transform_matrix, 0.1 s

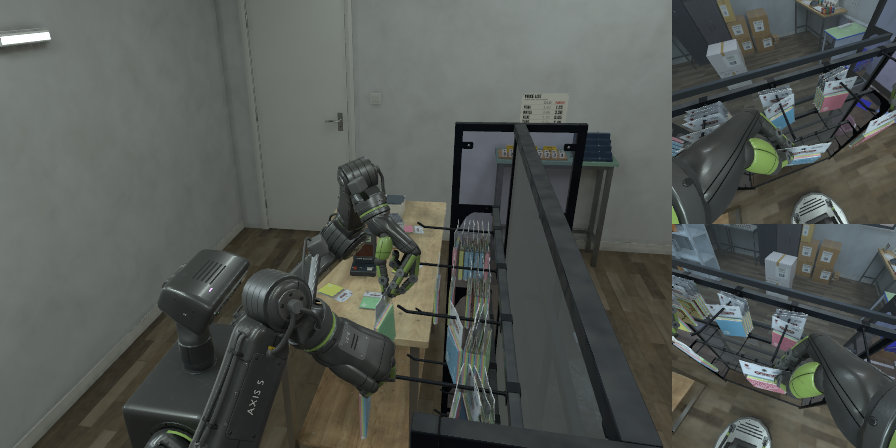R 389 -152 592, -10 48 -87, 99 -3 -13, 0, tips 15 40 124, 24 51 125, 6 53 125, -10 43 56, -22 42 51. L 396 73 594, -14 -46 -88, -99 2 15, 0, tips 14 -39 124, 24 -49 125, 6 -53 125, -10 -43 56, -22 -41 51. Base. Camera 499 -739 1091, -22 89 -40, 97 22 -4
right matrix: 0.087 0.991 -0.101 0.389 0.879 -0.028 0.476 -0.152 0.468 -0.130 -0.874 0.592; gripper: 0.000; thumb: 0.015 0.040 0.124; index: 0.024 0.051 0.125; middle: 0.006 0.053 0.125; ring: -0.010 0.043 0.056; little: -0.022 0.042 0.051
left matrix: 0.046 -0.989 -0.140 0.396 -0.888 0.024 -0.459 0.073 0.457 0.145 -0.878 0.594; gripper: 0.000; thumb: 0.014 -0.039 0.124; index: 0.024 -0.049 0.125; middle: 0.006 -0.053 0.125; ring: -0.010 -0.043 0.056; little: -0.022 -0.041 0.051
base: 0.000 0.000 0.000

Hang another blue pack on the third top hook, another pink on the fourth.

right matrix: 0.087 0.991 -0.101 0.395 0.879 -0.028 0.476 -0.153 0.469 -0.130 -0.874 0.587; thumb: 0.016 0.052 0.120; index: 0.022 0.045 0.123; middle: 0.006 0.048 0.124; ring: -0.010 0.043 0.055; little: -0.021 0.041 0.051
left matrix: 0.048 -0.988 -0.144 0.403 -0.886 0.024 -0.462 0.073 0.461 0.150 -0.875 0.589; thumb: 0.018 -0.053 0.119; index: 0.022 -0.044 0.123; middle: 0.006 -0.048 0.122; little: -0.021 -0.041 0.052
